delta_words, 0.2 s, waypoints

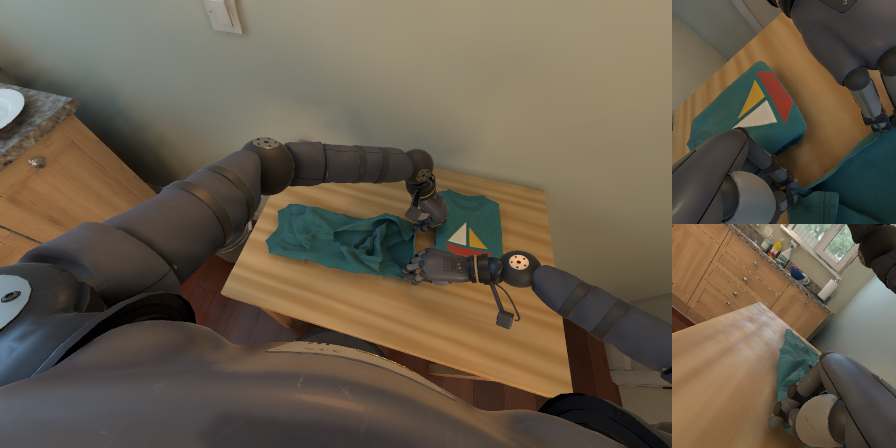R 192 618 187, -38 92 8, -90 -38 19, 0, tips 9 56 118, 20 38 121, 2 59 130, -13 47 122, -28 49 109. L 233 618 341, -17 98 5, -95 -18 25, 0, tips 15 -43 124, 22 -52 126, 3 -46 124, -13 -47 122, -28 -49 109. Camera 1431, 0 87 49, 100 0 0

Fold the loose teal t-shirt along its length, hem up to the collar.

R right 4 near 1t506479505i502525506m502506496r499521501l498518501 L right 0t506461477i495527486m502509494r500499500l500499500
